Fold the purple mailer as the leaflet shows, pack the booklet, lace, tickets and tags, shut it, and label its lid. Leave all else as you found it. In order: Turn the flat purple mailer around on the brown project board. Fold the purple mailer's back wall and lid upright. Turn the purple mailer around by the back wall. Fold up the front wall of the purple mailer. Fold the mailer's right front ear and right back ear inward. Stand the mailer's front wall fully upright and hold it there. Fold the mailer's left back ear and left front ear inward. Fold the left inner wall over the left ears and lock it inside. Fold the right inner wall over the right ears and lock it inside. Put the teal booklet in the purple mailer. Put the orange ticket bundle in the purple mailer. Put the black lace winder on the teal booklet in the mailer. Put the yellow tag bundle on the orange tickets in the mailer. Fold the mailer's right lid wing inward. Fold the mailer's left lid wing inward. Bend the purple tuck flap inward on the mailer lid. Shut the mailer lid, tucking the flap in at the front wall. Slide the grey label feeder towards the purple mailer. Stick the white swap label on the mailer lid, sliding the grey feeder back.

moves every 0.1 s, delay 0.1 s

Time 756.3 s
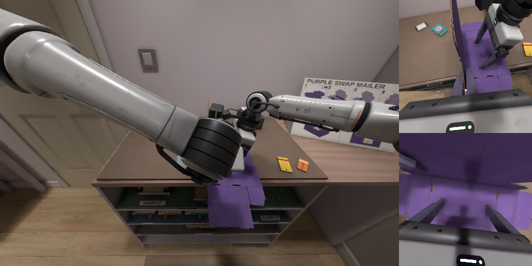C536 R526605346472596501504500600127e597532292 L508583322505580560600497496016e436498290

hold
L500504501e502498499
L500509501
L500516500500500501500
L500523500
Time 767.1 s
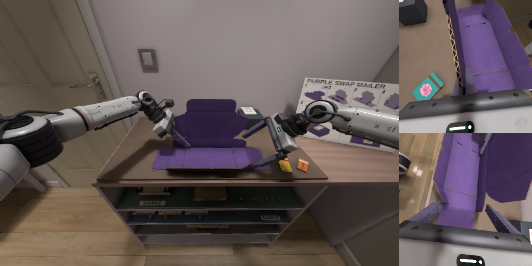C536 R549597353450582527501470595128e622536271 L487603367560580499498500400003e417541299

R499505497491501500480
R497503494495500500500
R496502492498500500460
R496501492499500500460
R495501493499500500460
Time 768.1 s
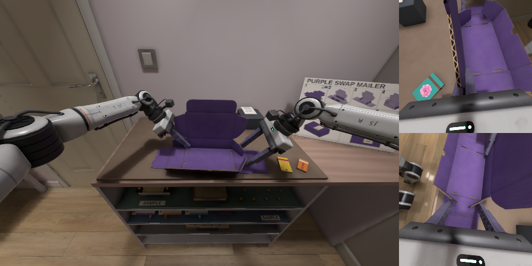C536 R544599348450585516501482598081e618536275 L487603367560580498496501400003e418542299

R480501501503500500500
R481500502503500501513
R482501501503500501532
R484500501
R487500501
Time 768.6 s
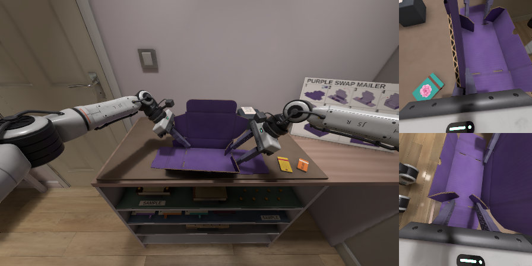C536 R534600348450584520502478597064e616534278 L487603367560580498496501400003e418542299

R491500501499499500500
R496500500499499500520
R497500500
hold
hold
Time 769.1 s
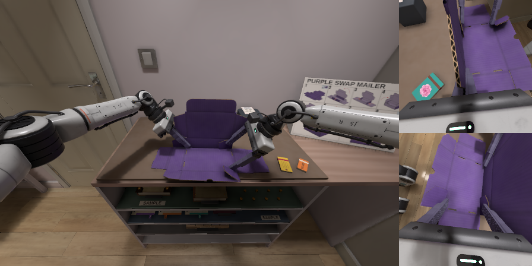C536 R530600349451585520502478597104e614534280 L487603367560580498497500400003e418542299

R498500500500499501496
R498500501
R499500501499499500490
R501500502499499500490
R503500502499500500490
R506498502499500500490
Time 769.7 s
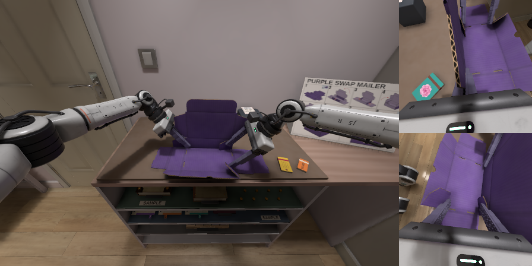C536 R530599349450585519501478598084e613534280 L487603367560580498496500400003e418541299

R509496502499500500490
R511492501499501499490
R512487499499501497500
R509481496498502491500
R506479493498503485500
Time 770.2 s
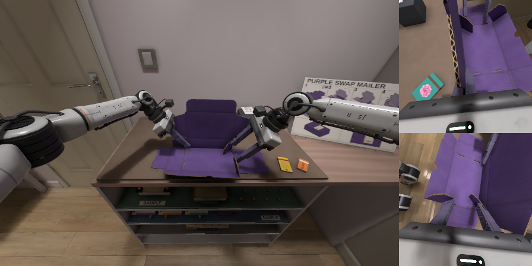C536 R536595349454587518501480598070e615533279 L487603367560580498496500400003e418542299

R502480488497503481500
R499482484497504480540e476466510
R498489480499503484540
R499496478500502490540
R501501482500501495540
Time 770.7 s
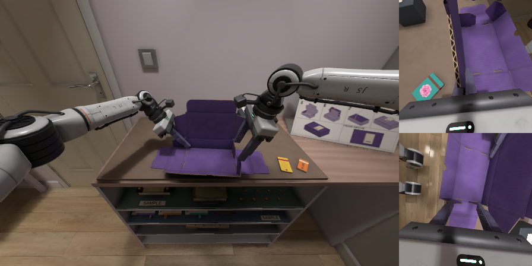C536 R536586340484597518501482598082e606518282 L488603367560580498496500400003e418542299

R499502488501500499528
R499502494
hold
R500500500499500500500
hold
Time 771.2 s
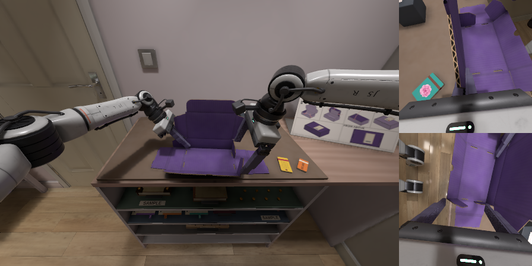C536 R536586336486597519502481598121e607516280 L487603367560580498496500400003e418542299

R500501501
hold
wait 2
R499502497502501500500
R498505494504501500500
R497510492504501500500
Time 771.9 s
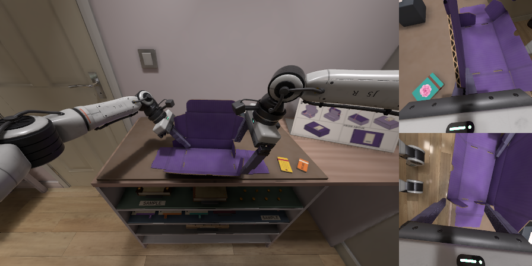C536 R536587335486597520502480598121e608516280 L487603367560580498496500400003e418541299

R497514493504502500500
R498515499
R500513506498500500500
R501508514495500500500
R501502518495500500500
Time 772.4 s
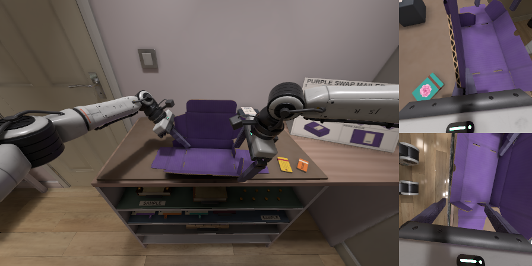C536 R535593333487596524504476597121e609518280 L487603367560580498496500400003e418542299

R500499520495500500500
R501498522494500500500 L500509498500500501500
R501498520494500501500e485499510
R500499516494500501500e486500509
R500501511495500500500
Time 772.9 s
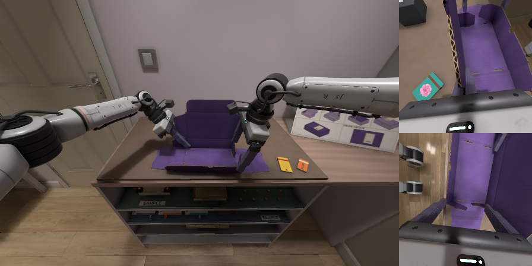C536 R536592343486598513504488599121e601519286 L487603367560580499497501400003e417541299

R500505507495500500500
R500507504497501500500
R500510502499501500500
R500512501
R501513501
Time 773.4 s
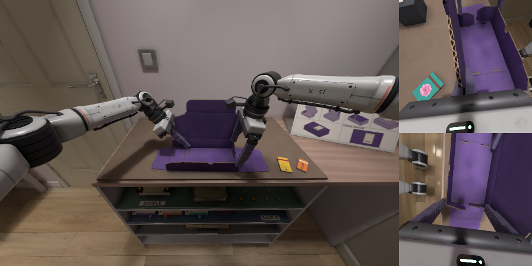C536 R535593347486599506504494600120e597521289 L487603367560580499497501400003e417542299

hold
R501512501
hold
hold
L500502502500500500500
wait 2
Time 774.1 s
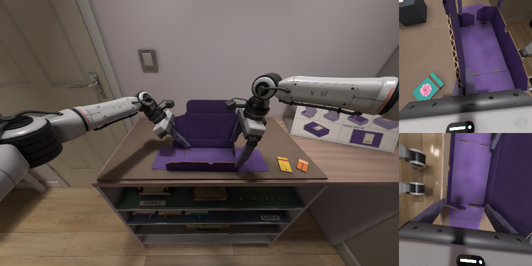C536 R535594347486599509504492600120e598521289 L487603367560580500498501400003e417542300

hold
L500502501500500500518
hold
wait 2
L500501502500500500507
L500502500499501500500
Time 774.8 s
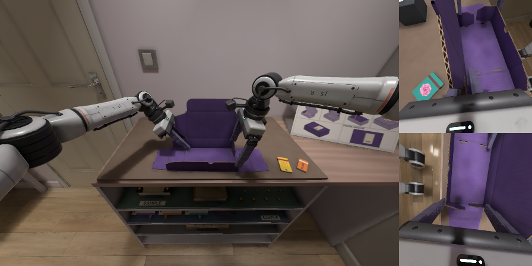C536 R535594347486599509504491600121e598521289 L487603367560580500498501400021e417542299

L500503498499501501523
L497499496498500502500
L492492495497500502526
L488488493496499504500
L485486490496499506528
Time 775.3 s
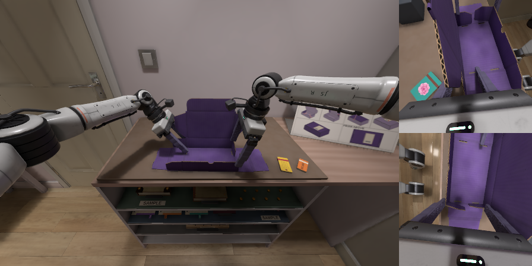C536 R535594347486599509504491600121e598521289 L486602365558581497497498400071e416540299

L483487488495499506500
L483489489494499505533
L484493488494500503500
L486497487493500502500
L487500486493500501500
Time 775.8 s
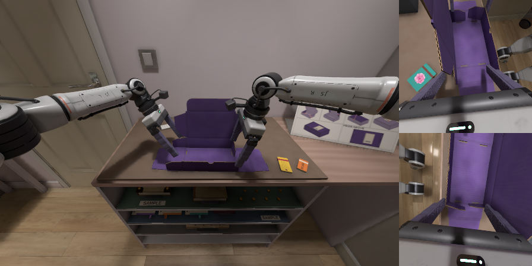C536 R535594348486599509504491600121e598521289 L477595358551586491500489401128e411534297

L490501485495500500500
L492501483497500500500
L495501481498500500500
L498502482500500500500
L499504484502501500500
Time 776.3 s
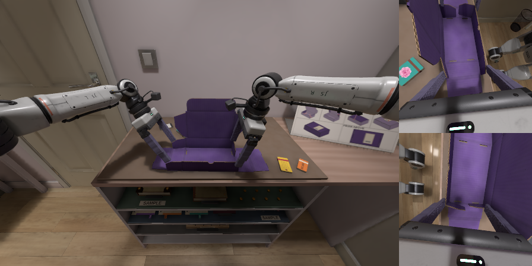C536 R535594347486599509504491600121e598521289 L472594349550585484500482402128e404533293

L499506490507501500500
L500509496512500500500e478495484
L501510501517500500500
L501511504519500500481
L502508506516500499500
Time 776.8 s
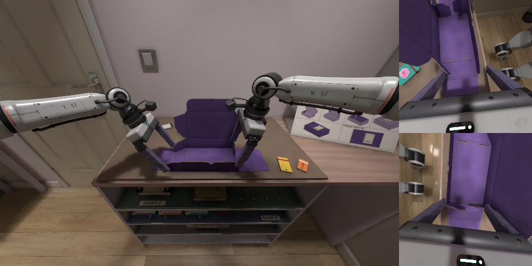C536 R535594347486599509504491600121e598521289 L472598344550587501500501400128e392532285

L503504508511501499461
L503502509506501500500
R500512498496500500500 L503502509502500500490
L504501509501500500490
R501512499497500500500 L507501508500500500490
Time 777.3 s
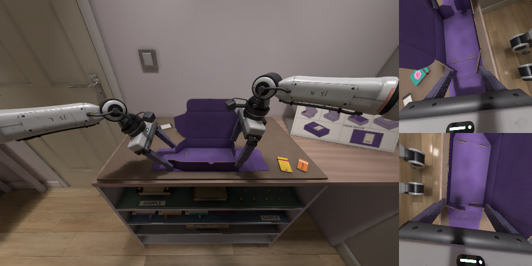C536 R535594348486599510504491599121e598521289 L473600348550585517500520402085e388532282

L509500506500500500490
R501512499 L511500503500500500490
L513501502501500500486
L516501501
L517501501501500500500
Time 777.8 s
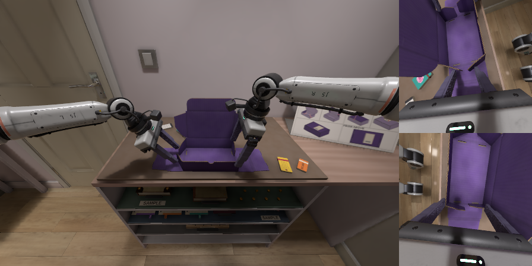C536 R535594348486598511505490599121e598521289 L477599350550585518500521402056e392532285

L519501501501500500515
L519501501
L518501501500500499536
L516501501499500499500
L513501500497500500531
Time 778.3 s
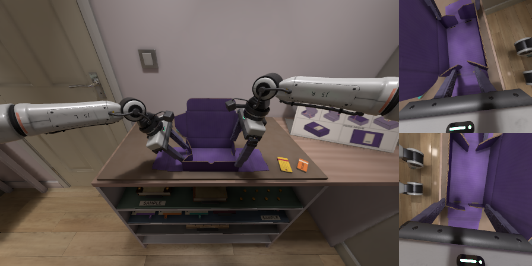C536 R535594348486598511504490599121e598521289 L487599350550585519500522402065e397531289

L509501500e509496505
L507501501498500500506
hold
hold
hold
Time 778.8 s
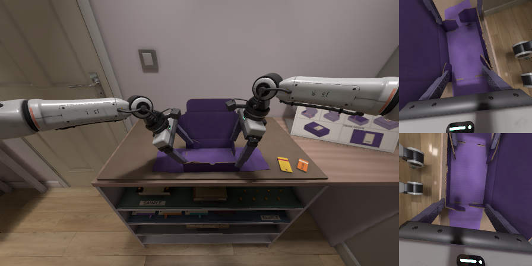C536 R536594348486598510504490599122e599521289 L491599350549585516500519402100e401530291

L503502501500500499496
L502502501500500499490
L500503501501500499490
L497503501501500500468
L493501501
L490497501501500500490
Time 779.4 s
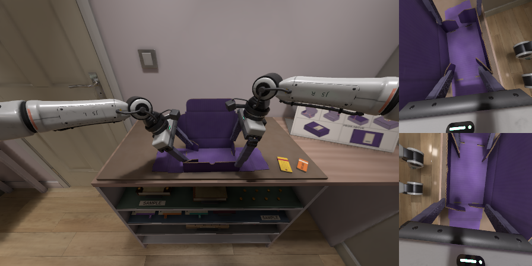C536 R535594348486598511504490599121e598521289 L490599350550585517500520402069e400530291

L487491501502502501490
L484485502502505503479
L484480502504511506500
L484478501506517509469
L483482501506522511500
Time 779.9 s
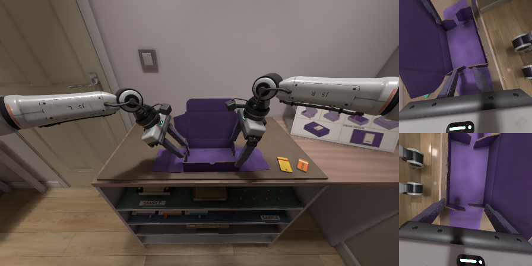C536 R535594348486598511504490599121e598521289 L483592350547586517490524403038e396528288

L482488501506526512494
L479496501505528513500
L477502501504528513492
L475505502503528512500e509496505
L474506502502529512500e509495504
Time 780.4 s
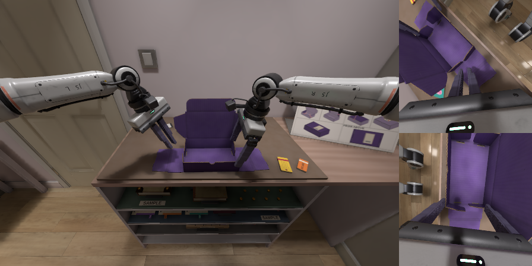C536 R535594348486598511504490599121e598521289 L472586349533594507442526423013e400525289

L475506501503529512500
L475507502503529512487
L475508502503528512500
L475510502502527512500
L477515501502524510500
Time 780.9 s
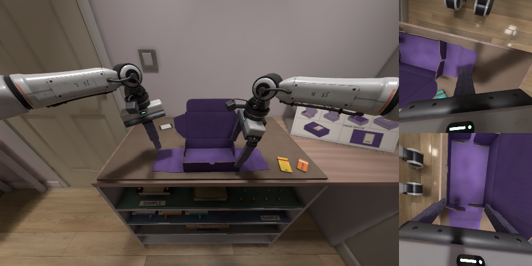C536 R535594348486598511504490599121e598521289 L458590349513599500407512466000e403524291

L479520501502521507500
L484519501501515505500
L490515501500508503500
L496508501500504501500
L499503502
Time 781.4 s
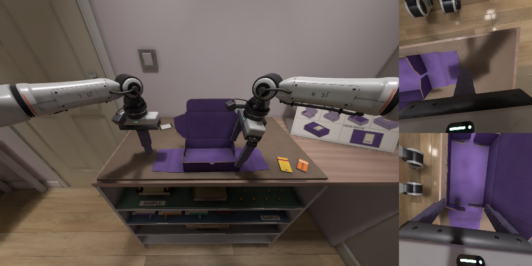C536 R535594348486598511504490599121e598521289 L448598349500600500400500499000e402526291

L500501502
hold
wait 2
L501501502
L501502503
hold
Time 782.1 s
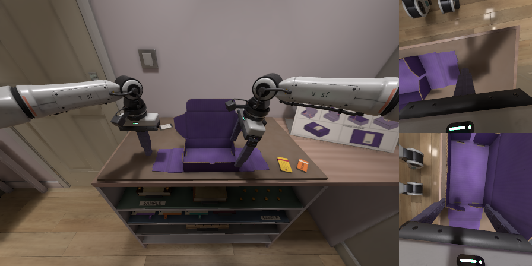C536 R535594348486598511504490599121e598521289 L448598350500600501400500501000e401526291

hold
hold
L500505500
L500509498
L500514497499501500500
L501516497
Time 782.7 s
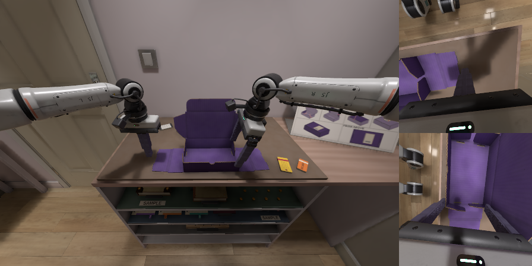C536 R535594348486598511504490599121e598521289 L448601349500600501400500501000e401527291

L501515498500501500500
L502511500
L504508500
L506505501
L508503501
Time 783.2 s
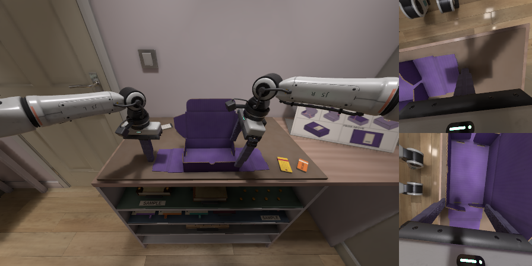C536 R535594348486598511504490599121e598521289 L449606348500600501400500502000e401530291

L509503501
L508503501500500500500
L506502501501500500500e503496501
L504500501504500500500
L504497501508500499500
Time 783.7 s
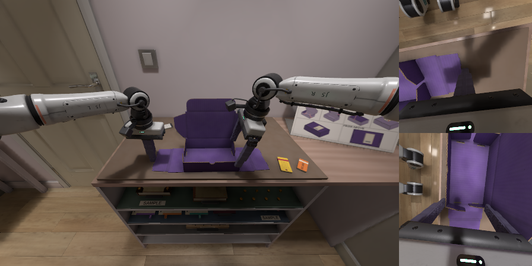C536 R535594348486598511504490599121e598521289 L451606348499600502400499502000e403529292

L504493502513499498500
L505489502516497496500
L507485501514495493500
L509482500509494490500
L513479501504496488500
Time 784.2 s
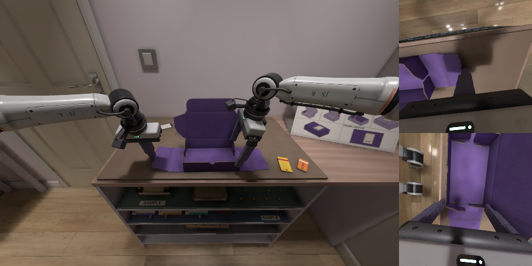C536 R535594348486598511504490599121e599521289 L453600348504597525400505496000e393526285

L517477502499499487500
L522477502495502488500
L526479502493504490500
L529483502491505493500
L530486502490504494540
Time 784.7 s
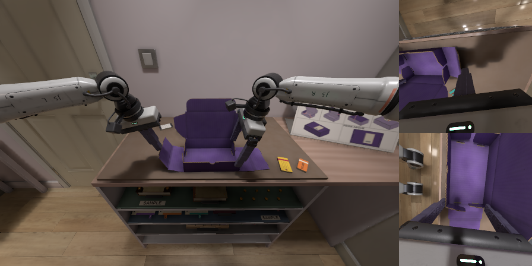C536 R535594348486598511504490599121e598521289 L462588348523595519403524496000e391525283

L529492502493503495540e520498514
L526499502497502495540e513500509
R502512498497499499500 L523504502500500493540e503504503
L521507502501499490540
R501512497 L517509502501499489524
